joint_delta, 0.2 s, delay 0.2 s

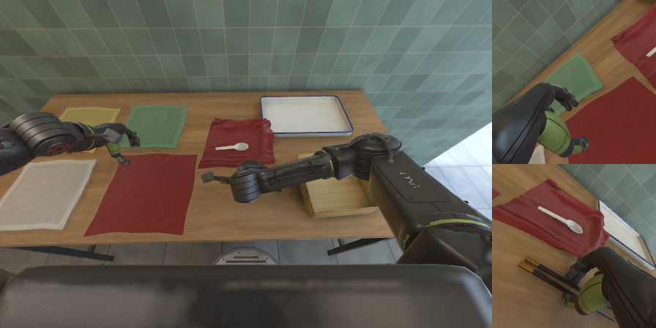R joints 66 15 -103 114 25 -98 113, 384 -2 16, 3 -1 -100, 98 -17 3, 23, tips 15 24 125, 24 62 126, 6 63 126, -10 41 66, -22 39 59. L joints 69 87 -79 125 56 -55 49, 421 356 140, 0 0 -100, -100 0 0, 55, tips 15 -12 124, 24 -82 125, 7 -82 125, -10 -40 66, -21 -39 60. Torso joints 450. Base. Head 0 57. Camera 92 2 585, 54 0 -84, 0 -100 0

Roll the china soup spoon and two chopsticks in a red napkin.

R499500499499498500501477t500510500i500491500m500490500r500499499l500500500 L500500500500500500500499t500500500i500500500m500500500r500500500l500500500 B500500500
